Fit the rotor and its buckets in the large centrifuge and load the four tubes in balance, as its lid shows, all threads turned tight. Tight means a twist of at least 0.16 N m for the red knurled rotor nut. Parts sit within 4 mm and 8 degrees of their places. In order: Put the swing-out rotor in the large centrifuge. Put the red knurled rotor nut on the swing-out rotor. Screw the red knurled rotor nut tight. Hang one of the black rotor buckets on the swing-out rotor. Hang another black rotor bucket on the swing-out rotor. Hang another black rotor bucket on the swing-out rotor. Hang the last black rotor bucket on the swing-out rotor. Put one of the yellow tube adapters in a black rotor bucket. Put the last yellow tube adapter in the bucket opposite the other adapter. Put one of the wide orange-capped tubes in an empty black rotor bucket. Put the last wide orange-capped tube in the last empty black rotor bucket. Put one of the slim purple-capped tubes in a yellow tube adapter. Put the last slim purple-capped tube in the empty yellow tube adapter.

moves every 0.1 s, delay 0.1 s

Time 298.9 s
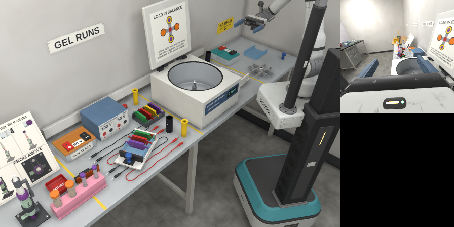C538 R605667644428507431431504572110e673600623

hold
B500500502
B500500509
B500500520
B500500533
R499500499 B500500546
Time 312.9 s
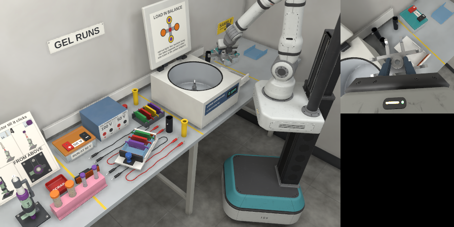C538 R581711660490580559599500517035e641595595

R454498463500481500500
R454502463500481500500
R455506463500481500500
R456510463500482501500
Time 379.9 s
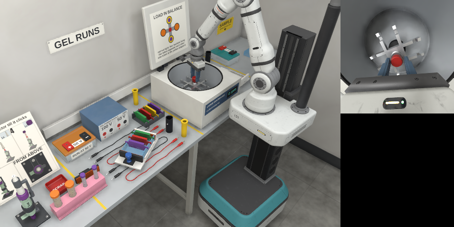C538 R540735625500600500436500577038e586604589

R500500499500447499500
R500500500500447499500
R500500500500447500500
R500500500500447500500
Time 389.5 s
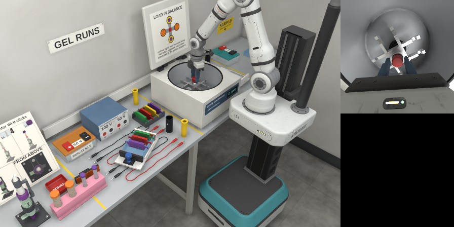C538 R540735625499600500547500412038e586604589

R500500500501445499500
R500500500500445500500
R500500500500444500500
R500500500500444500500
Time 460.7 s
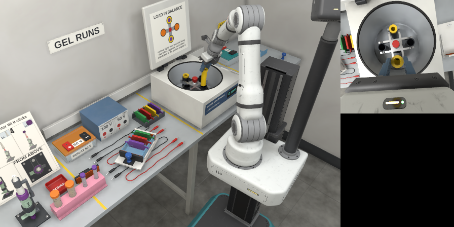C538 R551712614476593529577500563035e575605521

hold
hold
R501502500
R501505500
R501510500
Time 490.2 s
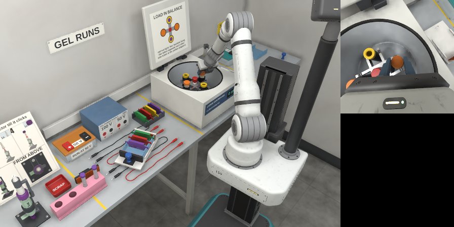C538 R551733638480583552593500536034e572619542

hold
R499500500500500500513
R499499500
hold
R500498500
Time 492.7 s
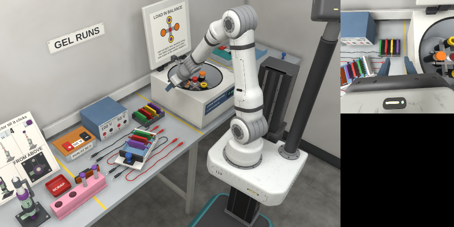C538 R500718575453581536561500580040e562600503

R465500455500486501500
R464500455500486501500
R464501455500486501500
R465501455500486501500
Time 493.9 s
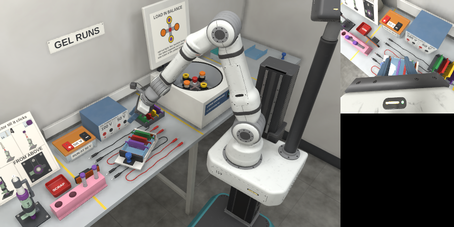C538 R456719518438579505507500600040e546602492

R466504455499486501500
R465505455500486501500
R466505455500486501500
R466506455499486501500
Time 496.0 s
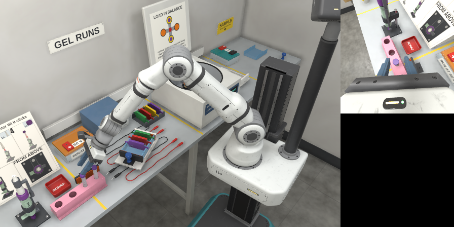C538 R412738460442577472456500590040e509625477

R498515496
R497512498500500500479
R498507499
R499503499
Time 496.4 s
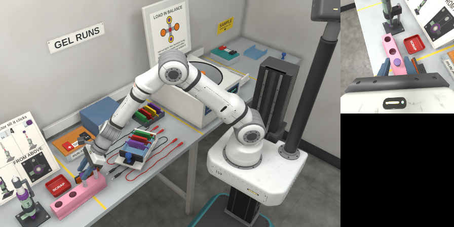C538 R411744459443577471454500589036e505628477

hold
R500500500500500500497
hold
hold
hold
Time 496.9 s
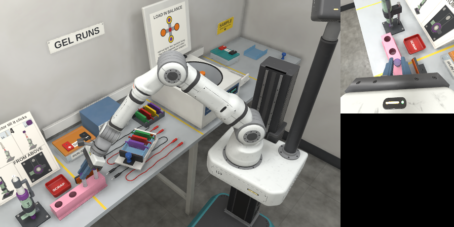C538 R411744458443577471454500589020e505629476

hold
R500492500
R500484500
R500473500
R500464501
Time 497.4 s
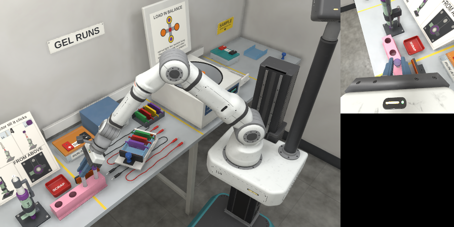C538 R411740458443577471454500589020e506627477

R501455503
R503450506500501500500
R507449513500503500500
R511450520500504500500
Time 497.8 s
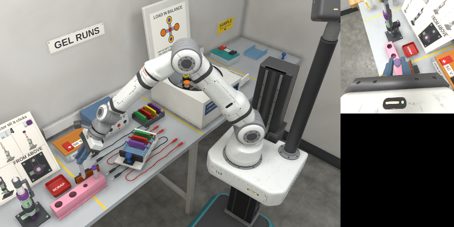C538 R412720460443577471455499589020e516618477

R516455529500506500500
R521461536499508500500
R524468541500509500500
R526474544500509499500
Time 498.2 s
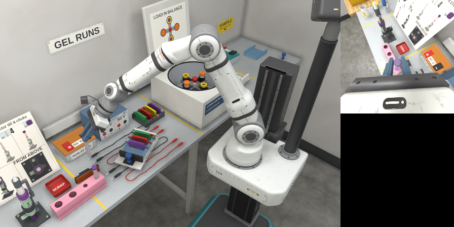C538 R421700476439576478466500594020e535606482

R527480546500509499500
R528484547500509500500
R530488548500510500500
R531491548500510500500
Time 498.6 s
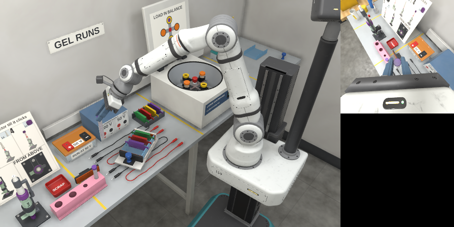C538 R432693494437577485477500597020e545602485

R530493549501510500500
R530495549501509499500
R531497548500509499500
R532497549500510500500
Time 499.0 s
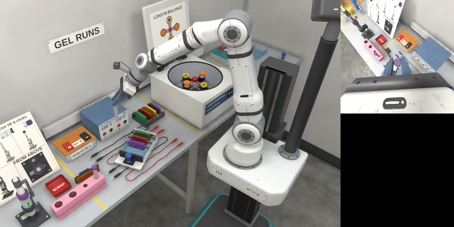C538 R445690514436577494491500600020e555598487

R532498549500510500500
R532499549500510500500
R531501549500510499500
R531501549501510499500
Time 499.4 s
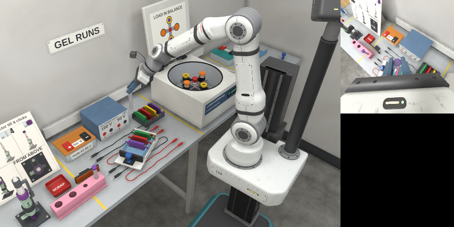C538 R461690538436577504507501600020e563597490

R531501549501510500500
R532500549500510500500
R532501549500510500500
R531501549500510500500
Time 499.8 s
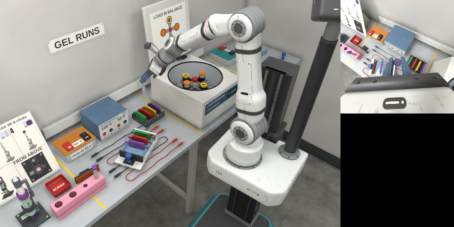C538 R473690557437577512520501598020e565597492

R531501549501509499500
R531501550501509499500
R532502549500510500500
R532503549500510500500
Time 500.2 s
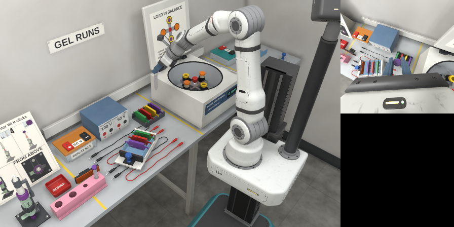C538 R487690578440577521533500594020e566598498

R531503549500510500500
R531504549500510500500
R531505549501510499500
R532505549501510499500
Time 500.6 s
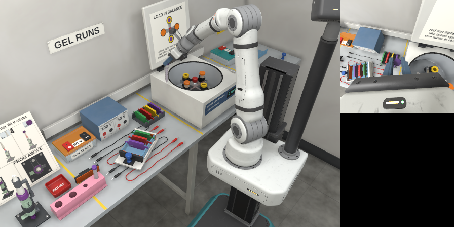C538 R501692599443577529546501589020e567600507

R531507548500510500500
R531509548500509500500
R531511548501507500500
R530513546501506500500
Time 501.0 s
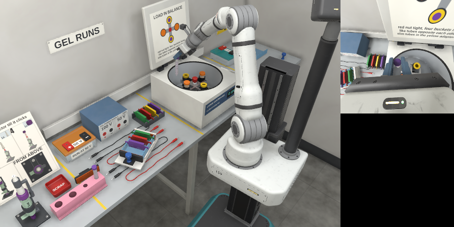C538 R514695620448577537558501582020e568604518

R527515541500504500500
R522516535500503500500
R514516523
R507513511
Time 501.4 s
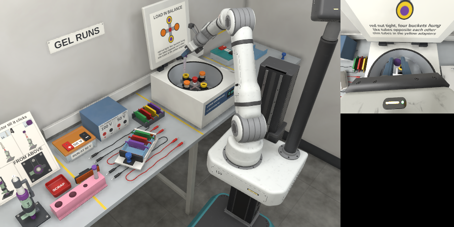C538 R525702637450577539562501578020e570612532

R503507504
hold
R500500500
hold
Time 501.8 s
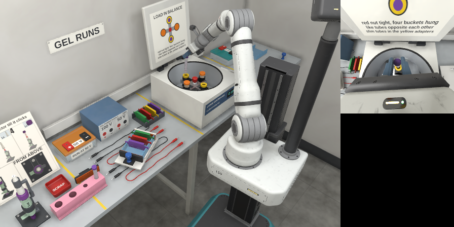C538 R526705638450577540562501578020e570614536

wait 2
R500502498
R500504497501500499500
R500508498
R500511499
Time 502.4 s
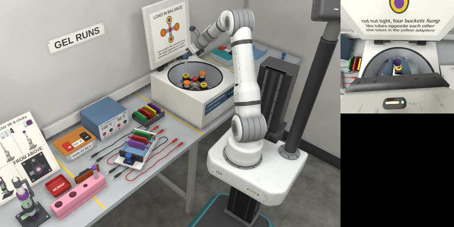C538 R526706638450577540562499578020e570614535

R500516500
R500520500
R500525500
R500529499
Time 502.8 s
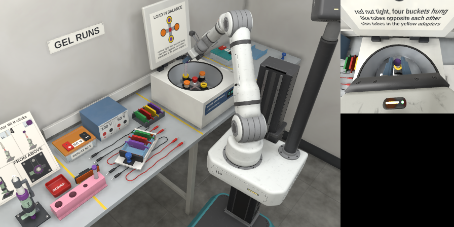C538 R526714638450577540562499578020e569616538

R500531499
R500530499
R500525500
R500518500
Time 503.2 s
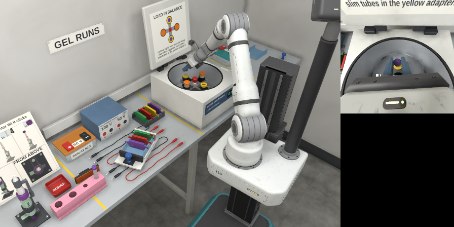C538 R526728638450577540562499578020e568622545

R500512499
R500508499
hold
R500502500
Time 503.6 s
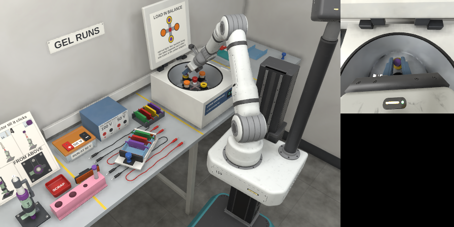C538 R526731638450577541562499578020e568623546

hold
hold
R499501500499500500513
hold
R499500500
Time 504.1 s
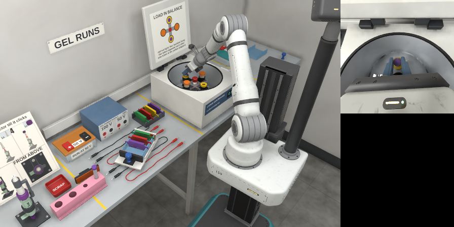C538 R526731638450577540563500578020e568623547

hold
R500497500
R500497500
R500492500
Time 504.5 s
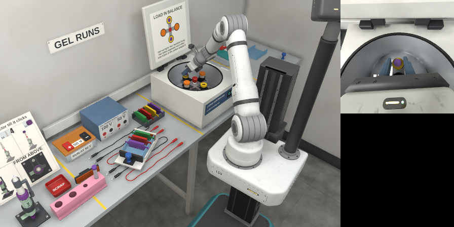C538 R526731638450577540563500578033e568623547

R499486498500500500506
R493482488
R485481476500499500500
R478484465500497500500
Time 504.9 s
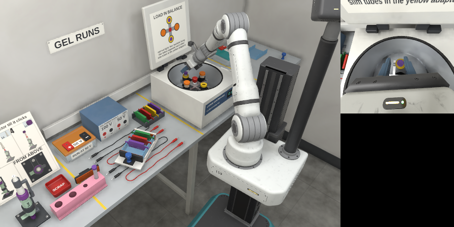C538 R524725634450577540563500578039e568620543

R473488457500495500500
R471492453500493500500
R470494452500492499500
R470495453499491499500
